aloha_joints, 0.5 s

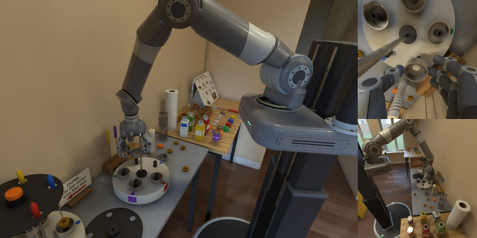R joints -14 59 -27 101 27 35 -49, 589 -98 138, -2 -10 -99, 99 11 -3, 51, tips 0 -42 177, 30 43 178, 0 32 178, -30 43 178. Torso joints 933. Base. Camera 369 643 677, 3 -90 -44, -100 -6 5
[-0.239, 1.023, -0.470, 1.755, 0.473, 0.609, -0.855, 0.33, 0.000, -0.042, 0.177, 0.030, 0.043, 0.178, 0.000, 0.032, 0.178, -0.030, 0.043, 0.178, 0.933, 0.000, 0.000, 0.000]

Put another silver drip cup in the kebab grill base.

[-0.222, 1.043, -0.448, 1.750, 0.495, 0.573, -0.858, 0.23, 0.000, -0.034, 0.176, 0.030, 0.043, 0.178, 0.000, 0.024, 0.176, -0.030, 0.043, 0.178, 0.933, 0.000, 0.000, 0.000]
